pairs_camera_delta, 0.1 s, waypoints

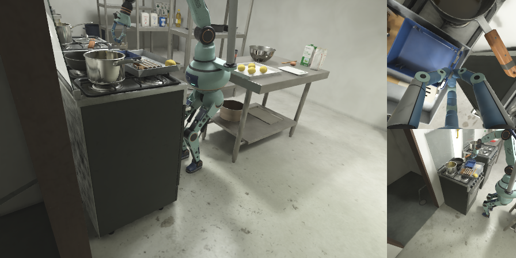R -445 -523 1395, -34 91 23, -70 -41 59, 2, tips 0 -12 147, 6 5 146, -6 5 146. Base. Camera 1314, 10 -87 -49

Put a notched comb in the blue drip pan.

position x=+0 y=+2 z=+2 rotation rx=+0.2 ry=-0.5 rz=-0.3 grip=-2 thumb thumb_x=+0 thumb_y=+10 thumb_z=-5 index index_x=-9 index_y=-6 index_z=-5 middle middle_x=+9 middle_y=-6 middle_z=-5 | base forward=+0 left=+0 turn_left=+0.0
